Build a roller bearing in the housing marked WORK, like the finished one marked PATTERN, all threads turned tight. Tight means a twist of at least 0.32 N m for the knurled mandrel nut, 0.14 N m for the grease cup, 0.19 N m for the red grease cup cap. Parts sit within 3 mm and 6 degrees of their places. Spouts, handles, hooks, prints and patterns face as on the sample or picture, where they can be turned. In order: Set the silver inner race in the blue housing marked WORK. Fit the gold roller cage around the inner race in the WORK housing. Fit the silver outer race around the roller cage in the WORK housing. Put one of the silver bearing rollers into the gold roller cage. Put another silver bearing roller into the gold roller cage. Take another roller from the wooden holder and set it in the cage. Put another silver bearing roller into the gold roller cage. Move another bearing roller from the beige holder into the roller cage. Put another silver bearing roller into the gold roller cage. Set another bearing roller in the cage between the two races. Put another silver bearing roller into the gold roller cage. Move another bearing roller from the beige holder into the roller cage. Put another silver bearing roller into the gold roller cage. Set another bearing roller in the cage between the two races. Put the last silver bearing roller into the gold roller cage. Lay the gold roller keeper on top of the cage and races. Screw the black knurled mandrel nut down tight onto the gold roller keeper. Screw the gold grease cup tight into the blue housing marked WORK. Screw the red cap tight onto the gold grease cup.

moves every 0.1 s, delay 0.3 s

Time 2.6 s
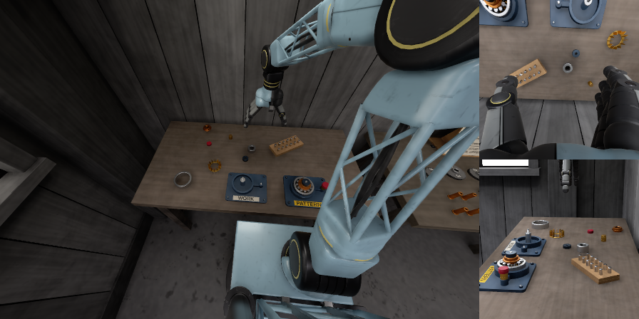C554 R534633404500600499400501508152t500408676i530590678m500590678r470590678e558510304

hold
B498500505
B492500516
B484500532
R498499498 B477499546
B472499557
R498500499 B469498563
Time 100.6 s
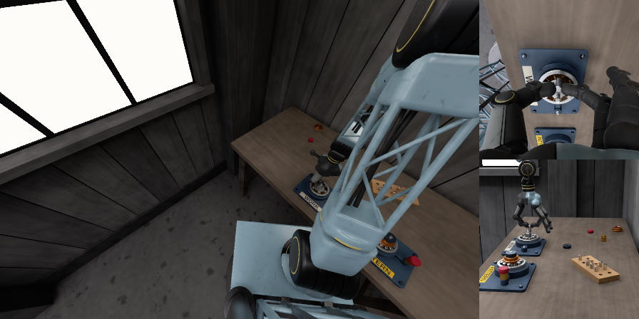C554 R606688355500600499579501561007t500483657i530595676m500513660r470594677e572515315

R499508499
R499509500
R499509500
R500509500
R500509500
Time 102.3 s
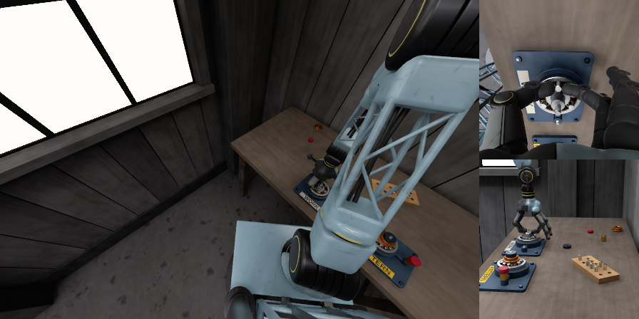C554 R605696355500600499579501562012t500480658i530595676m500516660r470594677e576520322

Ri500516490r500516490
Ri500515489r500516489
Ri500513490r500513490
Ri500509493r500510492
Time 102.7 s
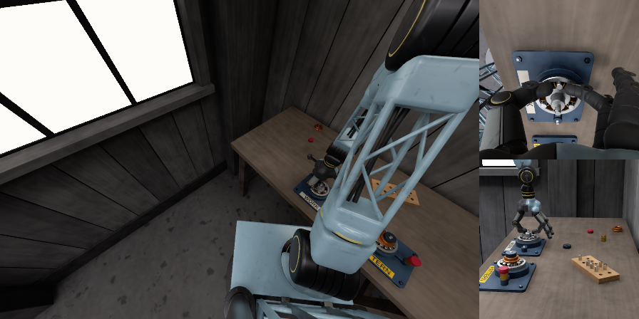C554 R605696355500600499579501562019t500477657i530606670m500520660r470606671e576520322

Ri500505496
Rr500504496
hold
R500500499i500501499
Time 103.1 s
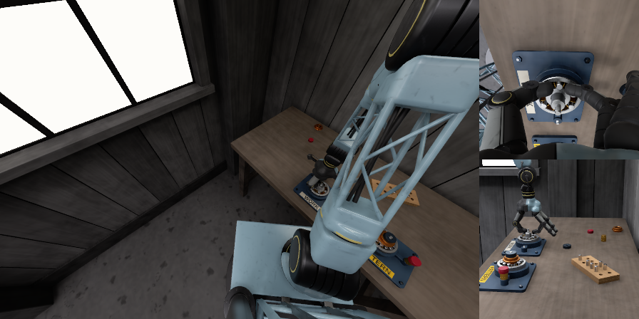C554 R605696355500600499579501562019t500478658i530622659m500520660r470622660e576520322

Rr500504496
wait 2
R500491500
R501481500
R509472499500499500500
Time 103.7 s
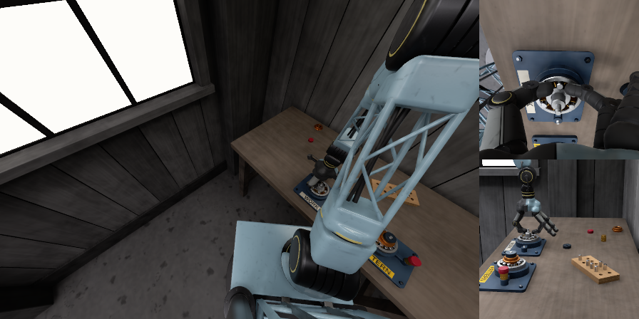C554 R605696355500600499579501562019t500478658i530624657m500520660r470622660e576520322

R519470497500498500500
R534476496500496500500r500505496e503493483
R545486494499495500500
R551496494499494500500r500503497
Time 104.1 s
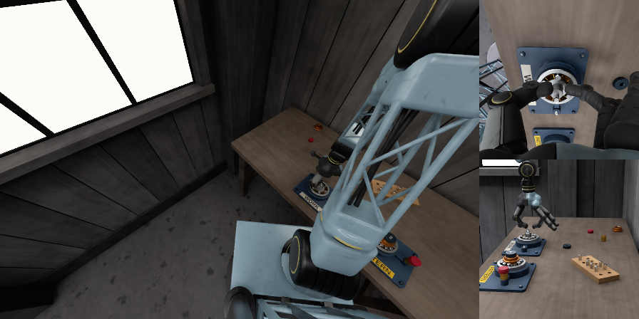C554 R607689355500600499578501562019t500478658i530624657m500520660r470622660e574516315

R553502493500493500500
R552504493500493500500r500499500
R552504494500494499500
R552504494500494499500
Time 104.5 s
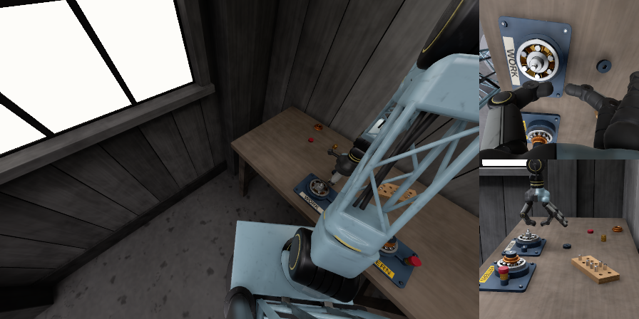C554 R627682352499600499573501569019t500478658i530624657m500520660r470625656e578515311

R552503493500493499500r500501500
R552504493500493499500r500500501
R551504494500494499500r500500501
R551504494500494500500
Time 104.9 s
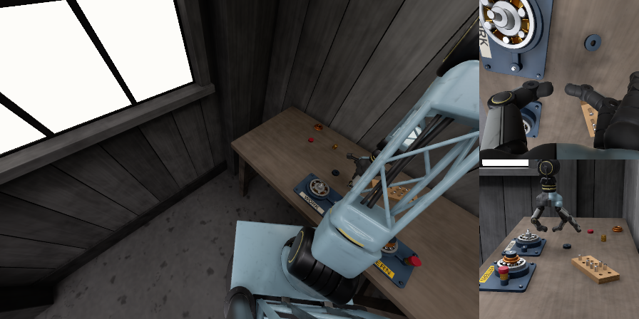C554 R649684350499600499565501576019t500478658i530624657m500520660r470624657e592519313

R552504493501493500500
R552504493501493499500
R551504493500494499500
R551503494500494499500
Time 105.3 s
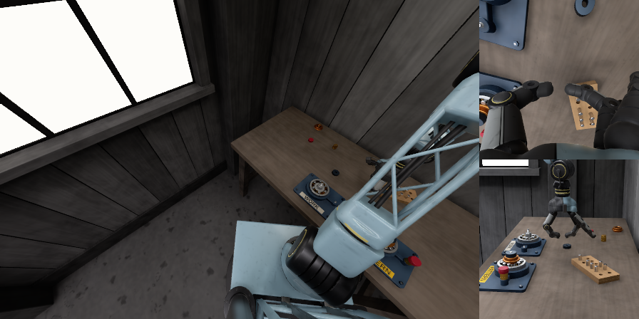C554 R672686347499600499557502582019t500478658i530624657m500520660r470624658e606525314

R551505494500494499500
R545509494500495499500
R537513495501496500500
R523515497
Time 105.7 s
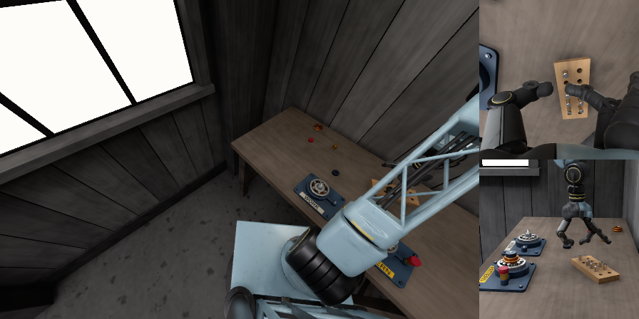C554 R694688344499600499549502587019t500478658i530624657m500520660r470623658e619533314

R511516498500500499500
R502510501
R499503501
Rr500502498
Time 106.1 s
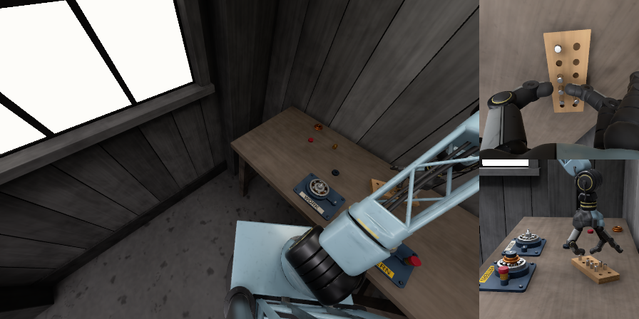C554 R707694342498600499545501589019t500478658i530624657m500520660r470623658e631541313

hold
hold
hold
R500507500
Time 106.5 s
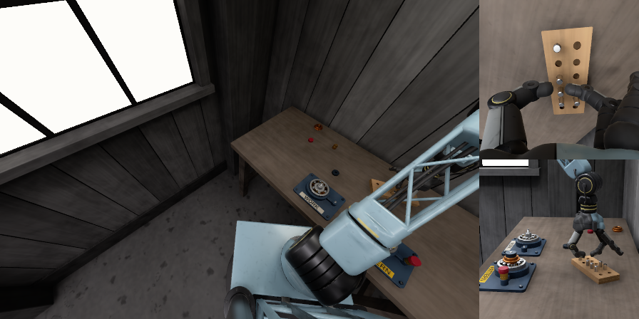C554 R708695342499600499545501589019t500478658i530624657m500520660r470623658e632543314

R500513501
R500514501
R500510501
R500506500
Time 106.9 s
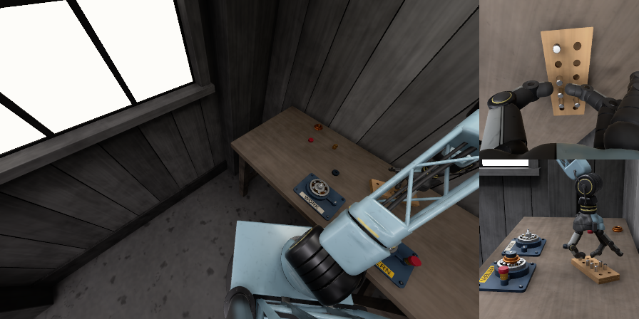C554 R708697342499600499545501589019t500478658i530624657m500520660r470623659e633543315

R500503500
R500501500
Rt500502500m500499500r500502498
Rt500505500m500495500
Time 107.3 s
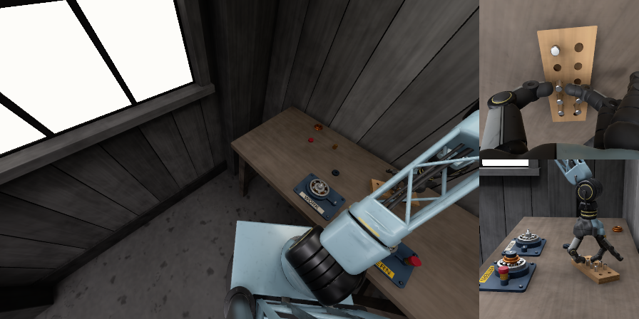C554 R708701343499600499545501589019t500478658i530624657m500520660r470623659e635546316

hold
Rt500504500m500495500
Rt500503500m500495500
Rt500500499i500500501m500498499r500502498
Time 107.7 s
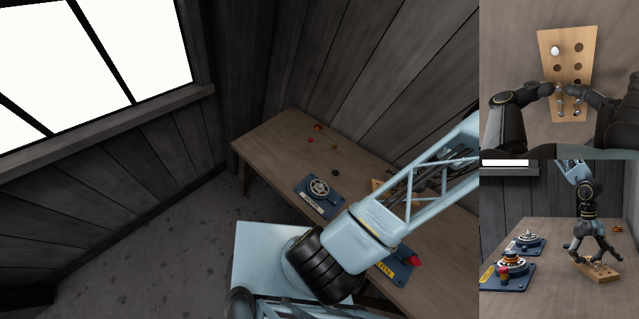C554 R708701343499600499545501589014t500480658i530624657m500518660r470622659e635546316

Rt500502498i500495504m500494497r500499500
Rt500505496i500493506m500491494r500495504
R500498500i500492506m500490494r500493506
R500491500t500507497i500492506m500490495r500494505
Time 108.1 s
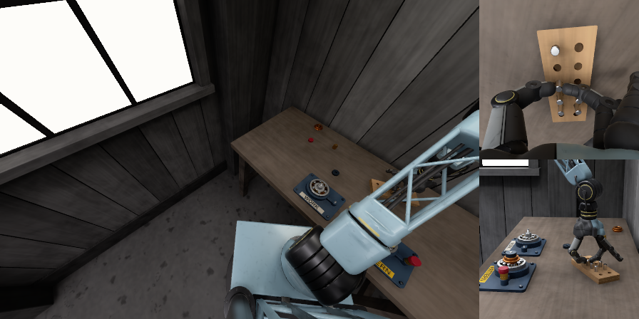C554 R708701343499600499545501589010t500482658i530624657m500515660r470622660e635546316

R499482500i500492506r500495503
R494476499i500492505r500496503
R487475499500501500500i500492505r500498501
R471480499500504500500i500492505r500501499
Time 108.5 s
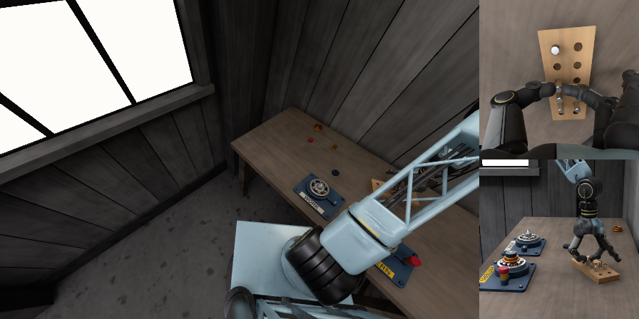C554 R708700343499600499545501589008t500482657i530616664m500514659r470613666e634545315

R456486499500507500500i500492505
R447491499500509500500i500492505r500497502
R445494499500510501500i500491504r500495503
R445496499500510501500
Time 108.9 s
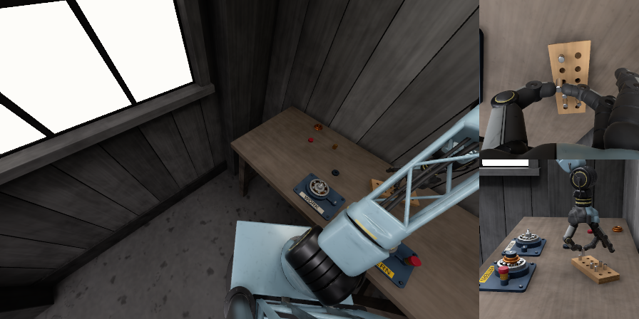C554 R699690342500600499548501588007t500483657i530605671m500514659r470608670e626537313

R445496498500510500500
R444495498500510500500
R444495499499510501500i500499501r500498501
R445495499499510501500
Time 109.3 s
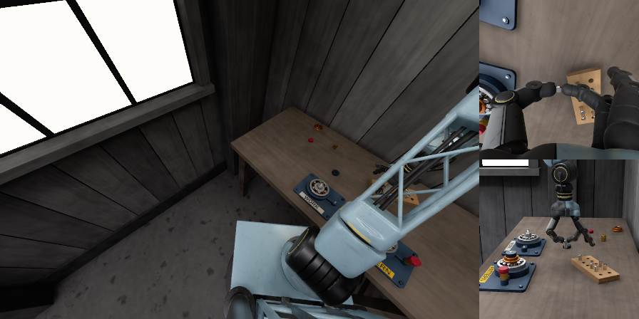C554 R675687342500600500561500579007t500483657i530595675m500514659r470604673e612527312

R445495499500510501500
R444495498500510501500r500498501
R445496498500510501500
R445496499499510501500
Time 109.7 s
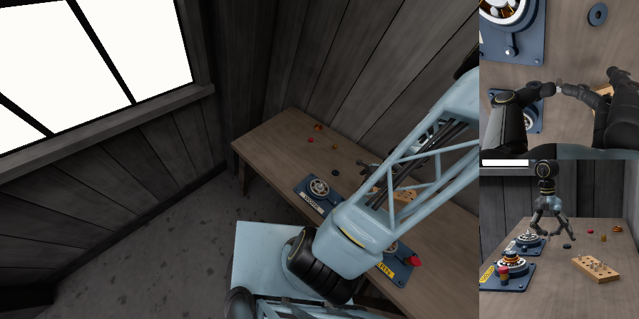C554 R651685341501600499572500569007t500483657i530595676m500514659r470602673e597520310

R445496499499510501500
R449500499500508501500r500498501
R456505499500506501500
R472512499500504501500
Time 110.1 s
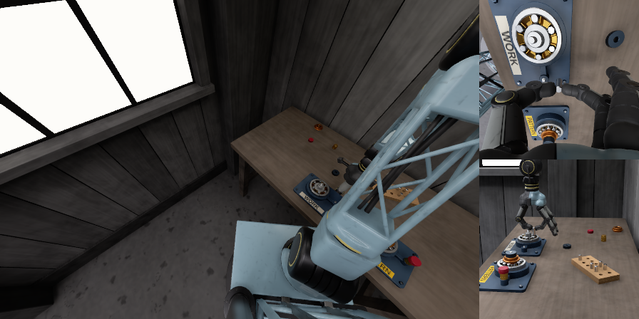C554 R628683340500600499582500557007t500483657i530594676m500514659r470601674e582514307

R487515500
R497511500
hold
hold
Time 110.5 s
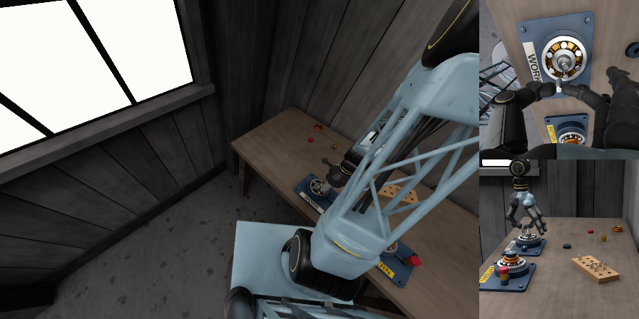C554 R612686340500600499587500550007t500483657i530594676m500514659r470599675e574512306

hold
R500505500
R499509500
R499510500
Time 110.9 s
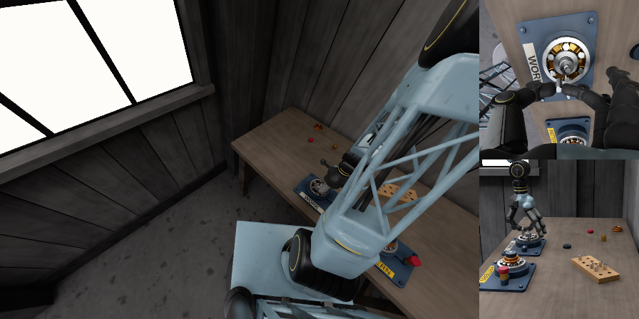C554 R611688340500600499586501550007t500483657i530594676m500514659r470599675e576513308

R500509500
R500509500
R500508501t500504498m500492497r500499500
R500505500t500501499m500497499
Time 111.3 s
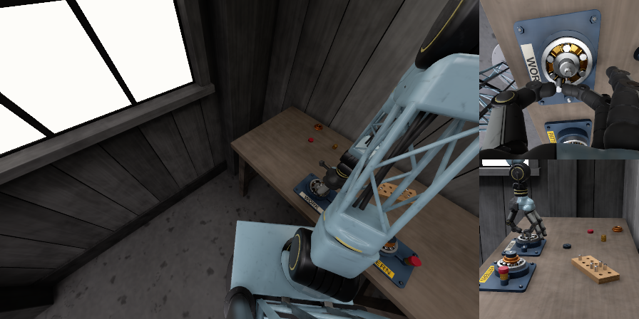C554 R611692340500600499586501550007t500483657i530594676m500514659r470599675e578515311

Rt500499500m500500499r500501500
Rm500501500r500501500
Rt500499500
Rm500501500
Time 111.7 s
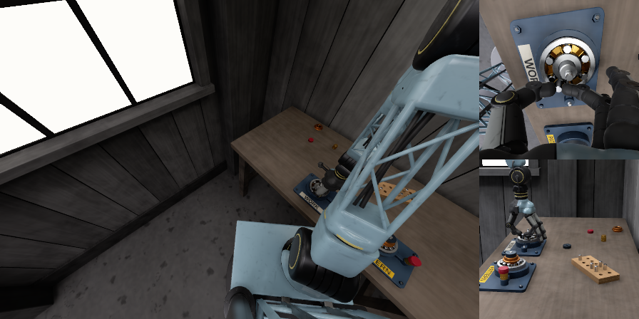C554 R611694340499600499586501550008t500482657i530594676m500514660r470598675e580516314

Rt500497500m500503500
Rt500496499m500504499
Rt500497500i500506497r500505497
Ri500516491m500502500r500513492
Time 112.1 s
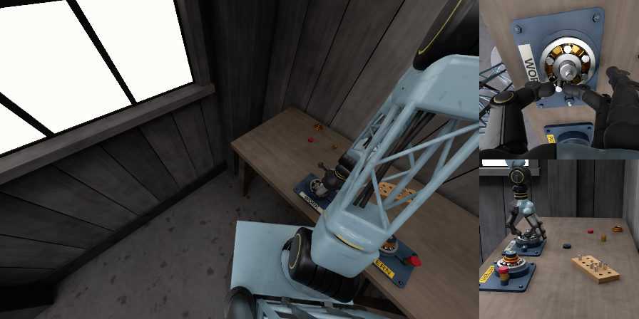C554 R611694340499600499586501550012t500481657i530594676m500516660r470599675e580516314

Ri500520489m500501501r500519488
Rt500500501i500520488r500518487
Ri500514490r500512491
Ri500510492r500508493
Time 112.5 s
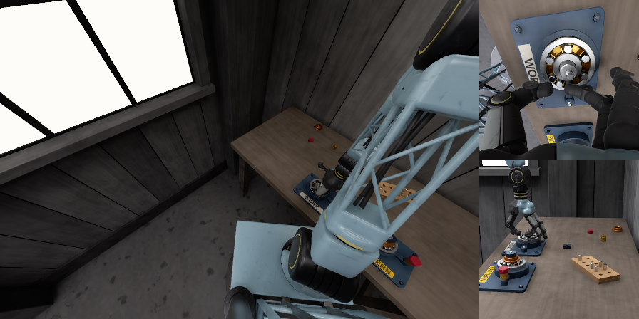C554 R611694340499600499586501550018t500478657i530604672m500519659r470607670e580516314

hold
R500498500
R501491500i500501499r500504496
R505484500
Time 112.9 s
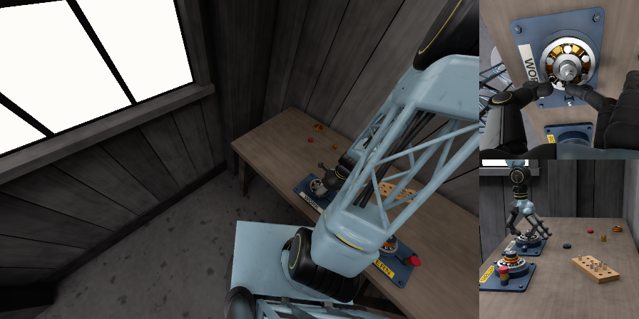C554 R611694340499600499586501550019t500478658i530621660m500520660r470623659e580516314

R518482501
R533486503i500502498
R545493504e513505505
R550498504e520509511
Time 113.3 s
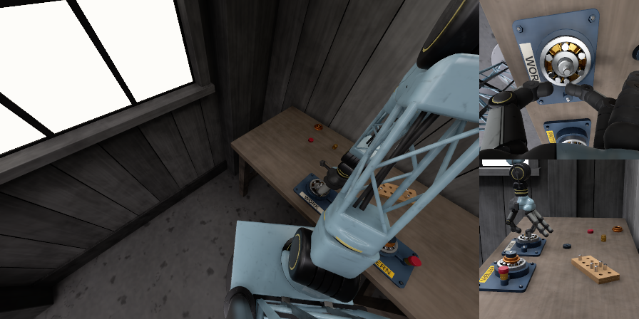C554 R612691340500600499586501550019t500478658i530623658m500520660r470621660e578514310

R551501504e525511511
R552501504e526512509
R552501504e526512509
R552501504
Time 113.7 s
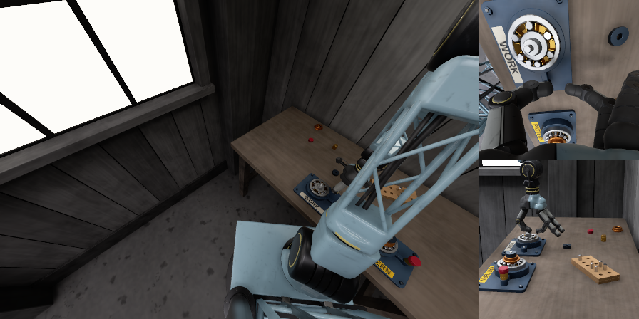C554 R632687342499600499586501550019t500478658i530623659m500520660r470621660e583516311

R552501504
R551501504
R551501504
R552501504
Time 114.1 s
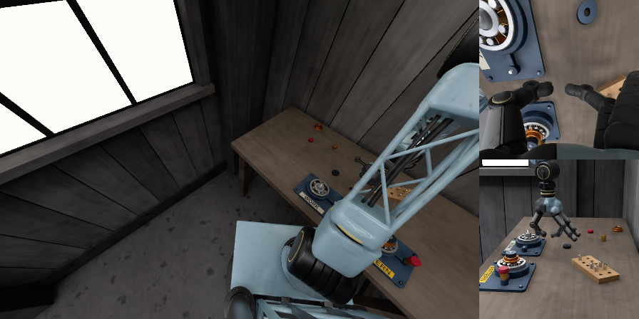C554 R654688343499600499586502550019t500478658i530623659m500520660r470621660e595521315

R552501504500500499500
R551500504
R551500504
R551501504
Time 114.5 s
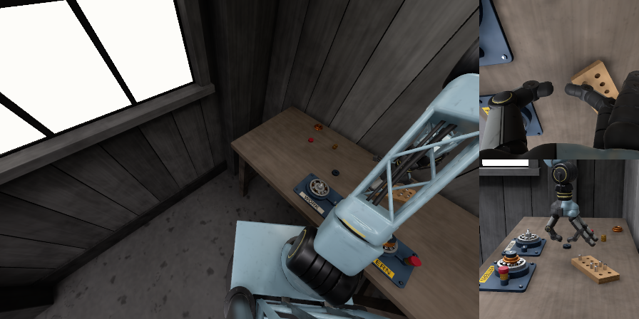C554 R677688345499600499586502550019t500478658i530623659m500520660r470621660e607528318

R552502504
R551502504
R545505504
R537510503
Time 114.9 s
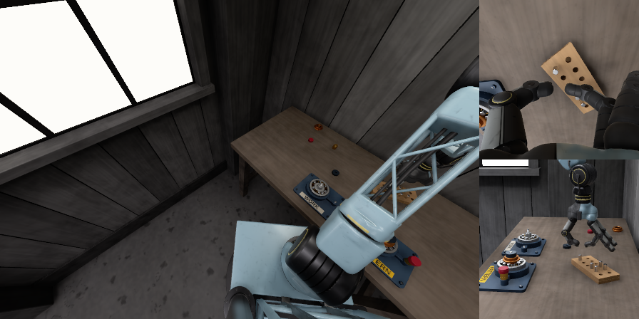C554 R699689347499600499586502550019t500478658i530623659m500520660r470621660e619537321

R523515502
R511516501
R503510500
hold
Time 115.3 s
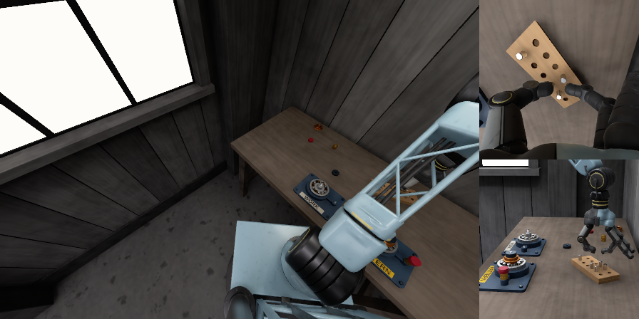C554 R717692349499600499586502550019t500478658i530623659m500520660r470621660e631548323

hold
hold
R499506499
R500512499500499500500
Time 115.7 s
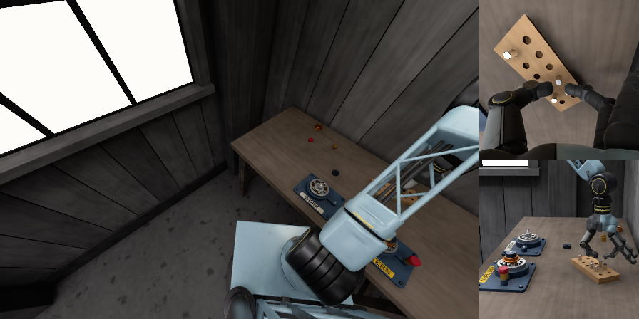C554 R719696349499600499586501550018t500478658i530623659m500520660r470621660e634551324

R500514499
R500511500
R499506501
hold
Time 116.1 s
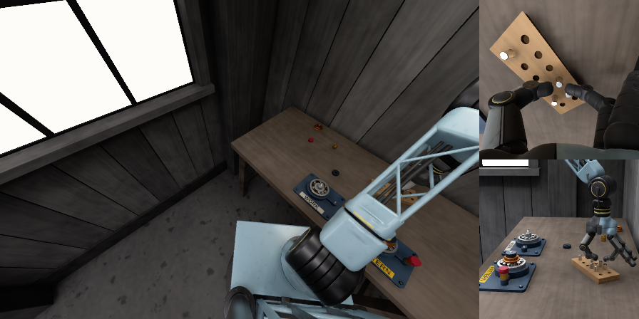C554 R719699348499600499586501551018t500478658i530623659m500520660r470621660e635553324

R500501500
Rt500502500i500502498m500498500r500503497
Rt500505500m500495500
hold
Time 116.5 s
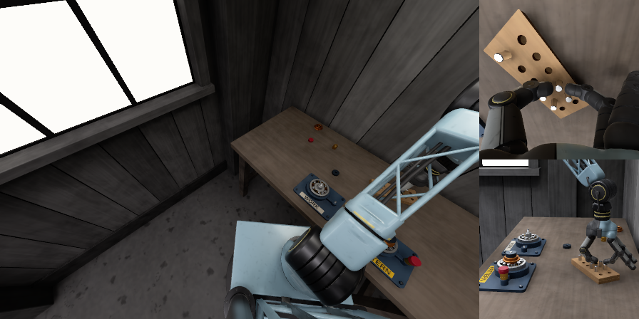C554 R719701349499600499586501551018t500478658i530623659m500520660r470621660e636554324

Rt500504500m500495500
Rt500504500m500495500
Rt500501499i500502498m500496498r500503497
Rt500503497i500498501m500493495r500499500
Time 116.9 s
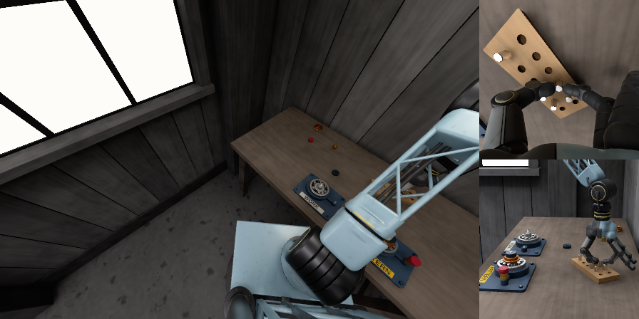C554 R719702349499600499586501551011t500482658i530622659m500516660r470621661e636554324

Rt500505496i500494505m500489493r500496503
R500498500i500492506m500490494r500494505
R500490500t500507497i500494504m500490496r500495503
R499482500i500496503r500497502
